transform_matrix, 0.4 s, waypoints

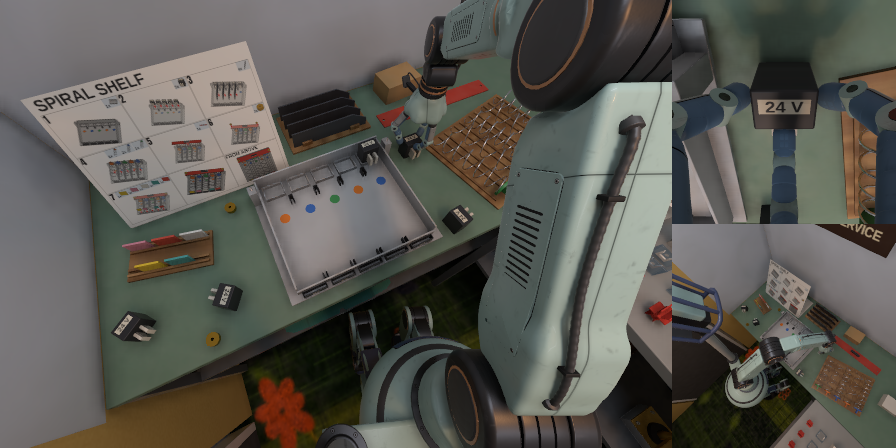R 524 -47 56, -1 0 -100, -17 -99 0, 41, tips 0 -34 147, 30 18 147, -14 8 147. Base. Camera 40 205 602, 42 -4 -90, -9 -100 0
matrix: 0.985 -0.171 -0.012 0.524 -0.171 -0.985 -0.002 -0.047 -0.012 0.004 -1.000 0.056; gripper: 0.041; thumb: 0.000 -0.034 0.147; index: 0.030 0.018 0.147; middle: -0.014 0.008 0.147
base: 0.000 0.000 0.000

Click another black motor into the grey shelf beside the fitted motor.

matrix: 0.985 -0.171 -0.012 0.524 -0.171 -0.985 -0.002 -0.047 -0.011 0.004 -1.000 0.056; gripper: 0.020; thumb: 0.000 -0.003 0.132; index: -0.008 -0.004 0.124; middle: 0.018 -0.010 0.121
